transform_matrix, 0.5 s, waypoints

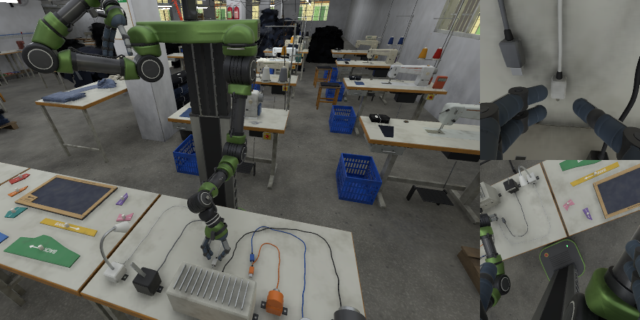R 239 -233 1528, 28 -1 -96, -32 -94 -8, 126, tips 0 -75 146, 12 74 147, -12 74 147. L 586 215 847, 30 -3 -95, 8 100 -1, 25, tips 0 22 145, 12 -21 147, -12 -21 147. Base. Camera 1058 434 1646, -81 -19 -56, -21 98 -2
right matrix: 0.904 -0.321 0.282 0.239 -0.331 -0.943 -0.012 -0.233 0.270 -0.082 -0.959 1.528; gripper: 0.126; thumb: 0.000 -0.075 0.146; index: 0.012 0.074 0.147; middle: -0.012 0.074 0.147
left matrix: -0.950 0.080 0.300 0.586 0.074 0.997 -0.031 0.215 -0.302 -0.007 -0.953 0.847; gripper: 0.025; thumb: 0.000 0.022 0.145; index: 0.012 -0.021 0.147; middle: -0.012 -0.021 0.147
base: 0.000 0.000 0.000

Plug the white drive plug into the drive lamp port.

right matrix: 0.904 -0.321 0.283 0.239 -0.331 -0.944 -0.013 -0.233 0.271 -0.082 -0.959 1.528
left matrix: -0.993 0.046 0.106 0.587 0.046 0.999 -0.005 0.212 -0.106 0.000 -0.994 0.821; gripper: 0.026; index: 0.012 -0.021 0.146; middle: -0.012 -0.021 0.146
